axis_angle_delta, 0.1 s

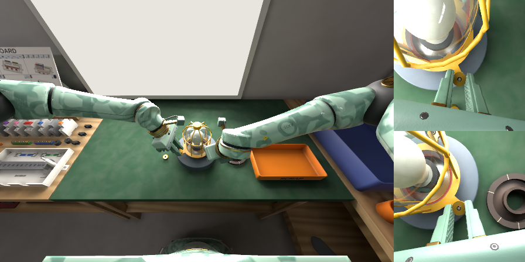R 446 -71 69, 42 14 -90, 34 -94 1, 19. L 456 71 69, -8 -43 -90, -98 18 0, 19. Base. Head 0 49. Camera 163 -1 526, 66 0 -75, 0 -100 0

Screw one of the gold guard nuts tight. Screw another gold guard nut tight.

right position: 0.1 0.1 -0.1; rotation: 0.04 0.00 -1.00 13.0; gripper: 0.0
left position: 0.2 0.2 0.0; rotation: 0.00 0.00 -1.00 12.7; gripper: 0.0
base: 0.0 0.0 0.0
